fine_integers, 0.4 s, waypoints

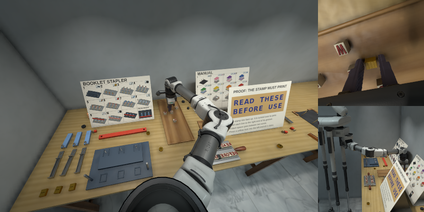R 858 -21 826, 0 -1 -100, 98 18 0, 28. Base. Camera 252 7 1419, 72 6 -69, 8 -100 0
85779,-2069,82609,20052,24079,-48,2778,0,0,0

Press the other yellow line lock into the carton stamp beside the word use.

85784,-2059,82633,20061,24075,-37,0,-7,-4,0
